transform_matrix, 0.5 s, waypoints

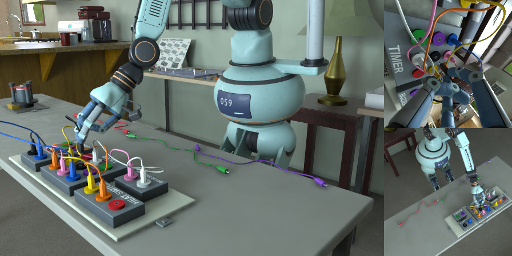R 621 -2 817, 64 -17 -75, 71 -24 66, 15, tips 0 28 103, 9 3 144, -9 3 144. Base. Camera 977 730 1068, -67 -68 -28, -71 70 -1
matrix: 0.287 0.714 0.638 0.621 0.957 -0.237 -0.165 -0.002 0.033 0.659 -0.752 0.817; gripper: 0.015; thumb: 0.000 0.028 0.103; index: 0.009 0.003 0.144; middle: -0.009 0.003 0.144
base: 0.000 0.000 0.000

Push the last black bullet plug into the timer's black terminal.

matrix: 0.285 0.713 0.640 0.627 0.958 -0.236 -0.163 -0.004 0.035 0.660 -0.751 0.805; gripper: 0.012; thumb: 0.000 0.028 0.101; index: -0.006 0.002 0.136; middle: 0.006 0.001 0.137
